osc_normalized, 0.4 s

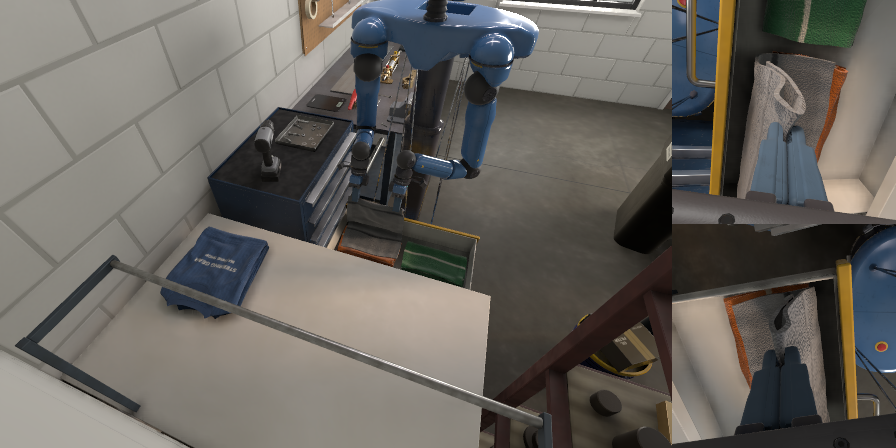R 317 -143 895, 24 3 -97, -96 -12 -25, 5. L 294 43 895, 25 3 -97, 96 12 25, 5. Base. Camera 1305 305 1902, -59 -33 -74, -47 88 -2

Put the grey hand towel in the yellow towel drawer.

[-0.057, -0.010, -0.067, 0.000, 0.031, 0.001, 1.00, -0.056, -0.003, -0.068, -0.010, 0.039, 0.003, 1.00, 0.000, 0.000, 0.000]
